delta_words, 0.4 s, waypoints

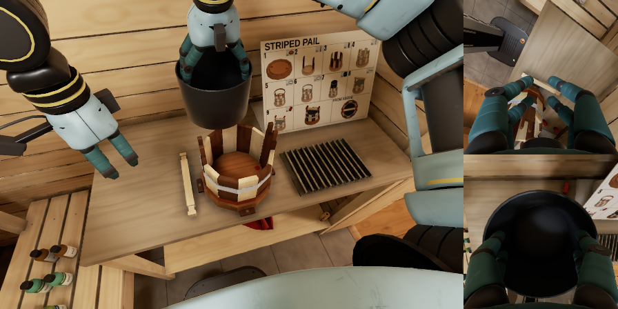R -36 233 378, -6 97 21, 96 0 26, 108, tips 18 -62 132, 19 62 133, -19 63 132, -19 -64 132. L -205 292 196, 0 100 -1, -71 0 70, 21, tips 18 18 131, 19 -18 131, -19 -19 131, -19 18 131. Base. Head -15 54. Camera 1363, 0 81 58, 100 0 0

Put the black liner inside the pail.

R right 49 up 12 near 81 tipnear 1 tipright 1 open 4t501481491i500524488m500515493r500491496 L right 0 tipaway 0t500500501i500500500m500500500r500500500 B500500500
